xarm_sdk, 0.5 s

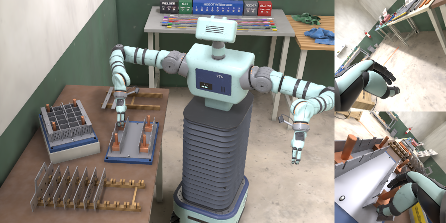R 455 -337 57, 1 2 -100, 94 35 2, 46, tips 13 10 105, 18 68 105, 3 69 105. L 478 470 115, 9 1 -100, -96 -25 -9, 14, tips 12 -26 105, 17 -52 106, 4 -53 106. Base. Camera 1829 542 1105, -77 -36 -52, -42 91 0
right.set_servo_cartesian([454.9, -336.8, 56.6, 178.9, -0.8, 110.7])
right.set_gripper_position(487)
right.move_thumb(12.6, 9.8, 104.6)
right.move_index(17.7, 68.5, 105.3)
right.move_middle(3.3, 68.7, 104.9)
left.set_servo_cartesian([478.2, 469.8, 114.8, -175.0, -0.5, -75.5])
left.set_gripper_position(150)
left.move_thumb(12.3, -25.9, 104.8)
left.move_index(17.3, -52.4, 105.5)
left.move_middle(3.6, -52.9, 105.5)
base.move(0.0, 0.0, 0.0)

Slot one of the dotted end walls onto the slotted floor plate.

right.set_servo_cartesian([466.9, -332.0, 141.2, 179.0, -0.9, 111.2])
right.move_thumb(12.6, 10.0, 104.6)
right.move_index(17.6, 68.5, 105.3)
right.move_middle(3.3, 68.8, 104.9)
left.set_servo_cartesian([478.3, 470.1, 114.6, -175.0, -0.5, -75.5])
left.set_gripper_position(147)
left.move_thumb(12.4, -25.9, 104.9)
left.move_middle(3.7, -52.9, 105.6)
